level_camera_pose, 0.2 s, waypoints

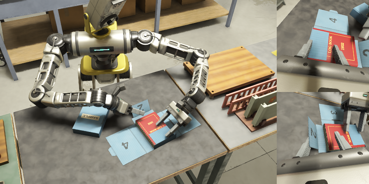R 13 946 831, 80 56 19, 47 -42 -77, 68. L 127 959 734, -68 59 -43, -51 3 86, 62. Base. Camera 1804, 1 70 71, 100 -2 0
R503736458580556519547458423068 L532740433432559457449503586062 B500500500

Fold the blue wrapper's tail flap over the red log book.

R505740456581556519547458422108 L532743434432562460449500586062
